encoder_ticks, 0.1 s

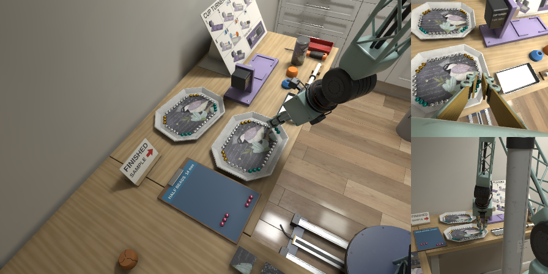R joints -1 39 131 36 -21 -12, 757 -62 60, 45 -20 -87, -41 -91 0, 13. Torso joints 157. Camera 651 550 756, 34 -50 -80, -87 -50 -6
2040,2496,3533,2454,1809,1917,13,157

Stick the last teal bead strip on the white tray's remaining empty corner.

2040,2496,3532,2458,1809,1914,7,157
